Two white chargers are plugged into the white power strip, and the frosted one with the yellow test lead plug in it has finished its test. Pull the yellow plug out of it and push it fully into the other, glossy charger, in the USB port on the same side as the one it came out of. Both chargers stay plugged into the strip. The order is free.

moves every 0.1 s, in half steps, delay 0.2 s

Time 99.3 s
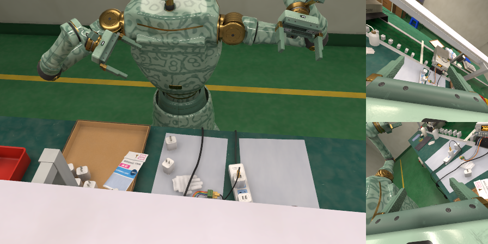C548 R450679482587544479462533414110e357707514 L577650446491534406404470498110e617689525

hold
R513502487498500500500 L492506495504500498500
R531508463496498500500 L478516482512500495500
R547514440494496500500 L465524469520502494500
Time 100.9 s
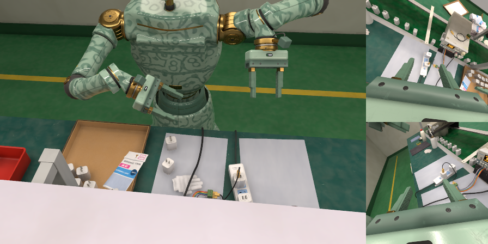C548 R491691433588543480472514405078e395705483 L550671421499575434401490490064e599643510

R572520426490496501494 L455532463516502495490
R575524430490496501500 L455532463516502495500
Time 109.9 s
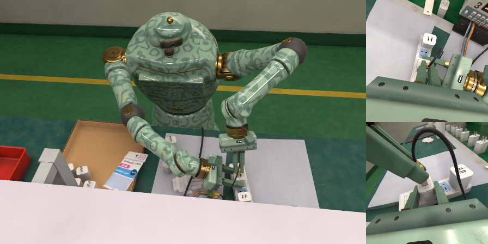C548 R538746404592539492491501400035e442726464 L536731403506587451401501490008e582671481

R500506502 L500488500
R500500500500500502500 L500492500
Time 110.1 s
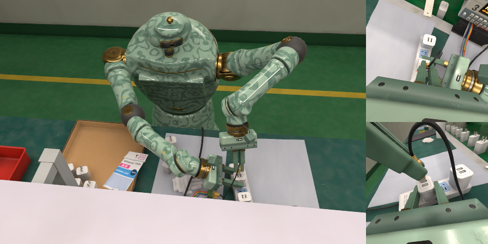C548 R538746404592539492491500400034e442726464 L536730403506587451401501490008e582670481

R500498500
hold
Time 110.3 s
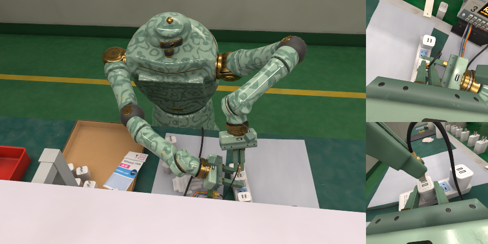C548 R538746404592539492491501400034e442726464 L536729403506587451401501490008e582670481

R498496502
hold
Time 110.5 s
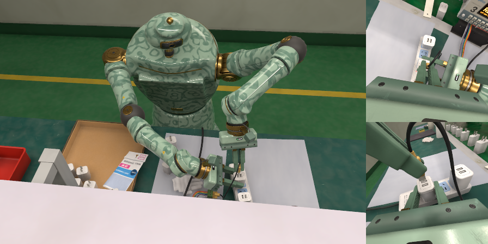C548 R538746404591540492491501400034e442726464 L536729403506587451401501490008e582670481

hold
hold
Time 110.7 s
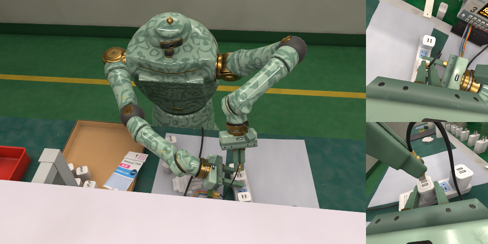C548 R538746404591540492491501400034e442726464 L536729403506587451401501490008e582670481

hold
hold
R500496502
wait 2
R500496502500500500521 L501498488
L502498472
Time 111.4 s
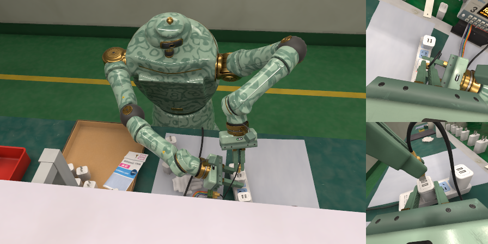C548 R538746404591540492491501400034e442726464 L536729402506587451401501490008e582670481

L502498454e492520471
L503500442e489528461
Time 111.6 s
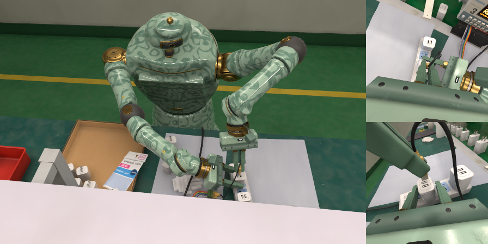C548 R538745404591540492491501400055e442726464 L536729398506587451401501490008e581670480

R498498500 L507502435498500502500e485528459
R492494503 L505502441e485528463
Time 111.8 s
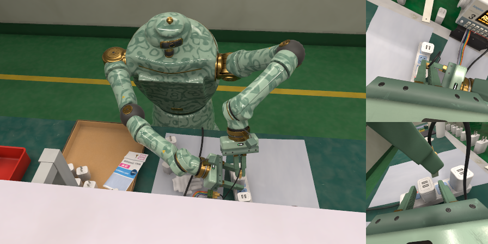C548 R538745404591540492491501400055e442726464 L537729392506587452401501490008e579673476

R476486502 L503504458e490524473
R458478499 L502506474e495516484
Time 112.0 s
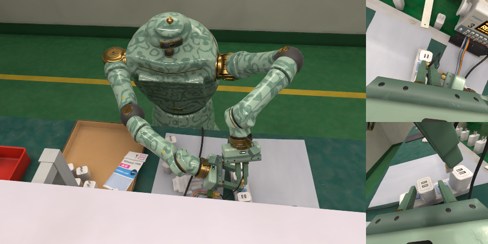C548 R537745404591540492491501400055e441726464 L538730386506587451401501490008e578676472

R444466498 L501504488
R435460495 L500504496500500500500
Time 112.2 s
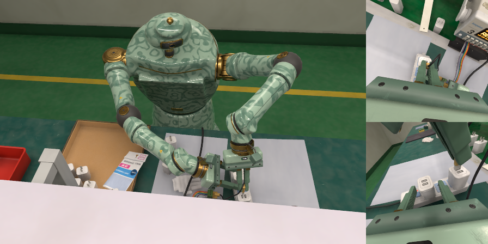C548 R532742404591540492491501400055e435725462 L538731383506587451400501490008e577678470

R441462493 L500502498
R453468494 L500500500
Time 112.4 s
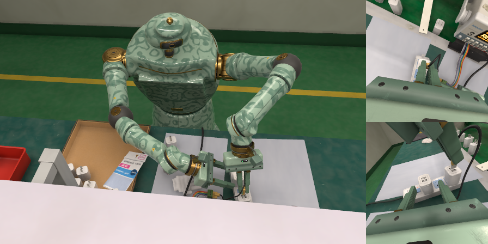C548 R527739404591540492491501400055e428724461 L538731383506587451400501490008e577679469

R474478496
R486488497
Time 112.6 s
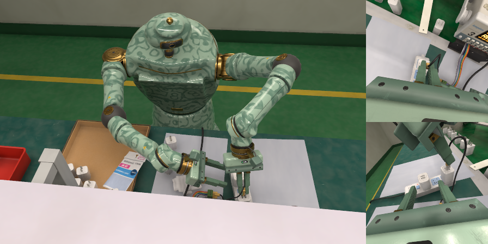C548 R521735403591540492491501400055e424723460 L538731383506587451400501490008e576679469

hold
hold
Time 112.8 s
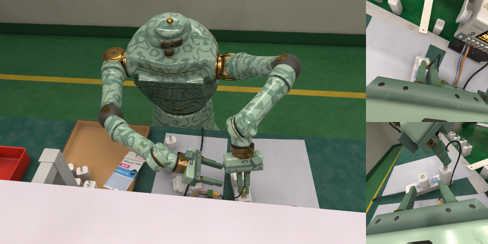C548 R520735402591540492491501400055e423722460 L538731383506587451400501490008e576679469

hold
L500498502
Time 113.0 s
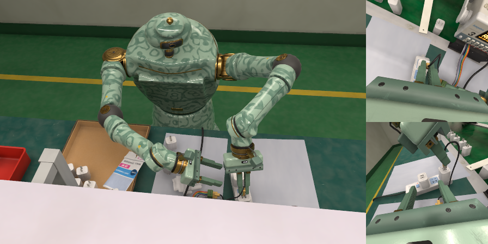C548 R520735402591540492491501400055e423722460 L538731383506587451400501490008e576679469

hold
hold
R500500502
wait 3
